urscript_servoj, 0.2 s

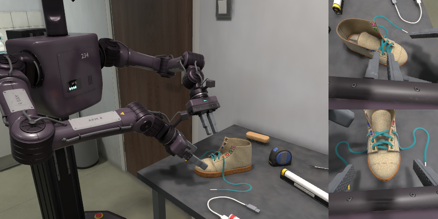R joints 67 26 -85 98 -35 -36 -87, 565 84 66, 57 48 -67, 65 -76 0, 110. L joints 55 54 -50 106 -64 -19 -92, 583 161 135, 52 -38 -77, -58 -81 0, 14. Torso joints 676. Base. Camera 888 -677 547, -48 81 -35, 87 50 -3
servoj([1.1716, 0.4602, -1.4828, 1.7033, -0.6034, -0.6230, -1.5244]) # right
rq_move(0) # right
servoj([0.9662, 0.9449, -0.8660, 1.8551, -1.1212, -0.3374, -1.5990]) # left
rq_move(223) # left
set_torso([0.676])
set_base([0.000, 0.000, 0.0000])

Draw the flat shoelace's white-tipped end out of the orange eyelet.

servoj([1.1595, 0.3965, -1.5043, 1.5869, -0.5516, -0.5820, -1.5698]) # right
rq_move(9) # right
servoj([0.9615, 0.9180, -0.8813, 1.8239, -1.1004, -0.3527, -1.6217]) # left
